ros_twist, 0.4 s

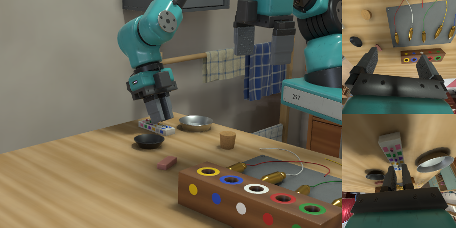R 704 2 38, -10 41 -91, -97 -23 0, 16. L 667 303 228, 0 0 -100, 0 100 0, 94. Camera 1302 1100 395, -47 -84 -27, -87 49 2

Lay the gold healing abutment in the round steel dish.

right_twist: {linear: {x: 0.000, y: 0.000, z: -0.009}, angular: {x: 0.00, y: 0.00, z: 0.00}}
right_gripper: {position: 0.016}
left_twist: {linear: {x: 0.000, y: 0.000, z: 0.000}, angular: {x: 0.00, y: 0.00, z: 0.00}}
left_gripper: {position: 0.094}
